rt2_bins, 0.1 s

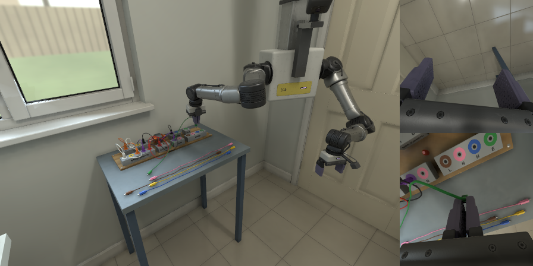R 100 -575 953, -18 -1 -98, -23 97 3, 5. L 449 8 766, 0 0 -100, 0 -100 0, 94. Base. Camera 1133 -693 1371, -90 12 -43, 15 99 -5

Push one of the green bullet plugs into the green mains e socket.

0 117 133 125 128 143 107 255 128 128 128 128 128 128 0 128 128 128
